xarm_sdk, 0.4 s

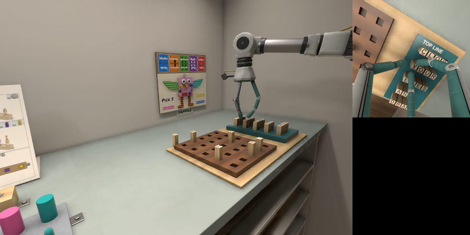R 618 -335 88, -2 -1 -100, 7 -100 1, 25, tips 0 -19 200, 17 10 200, -17 9 200. Base. Camera 183 303 258, 81 -53 -23, -56 -83 -5
arm.set_servo_cartesian([618.4, -335.3, 88.2, 179.5, 1.0, 3.9])
arm.set_gripper_position(124)
arm.move_thumb(0.0, -19.0, 199.8)
arm.move_index(16.7, 9.9, 199.9)
arm.move_middle(-16.6, 9.2, 199.6)
base.move(0.0, 0.0, 0.0)

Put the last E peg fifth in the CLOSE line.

arm.set_servo_cartesian([637.9, -223.0, 93.1, 179.7, 0.7, -6.9])
arm.set_gripper_position(123)
arm.move_thumb(0.0, -18.9, 199.9)
arm.move_index(16.4, 9.8, 199.9)
arm.move_middle(-17.3, 9.0, 199.6)
base.move(0.0, 0.1, 0.0)
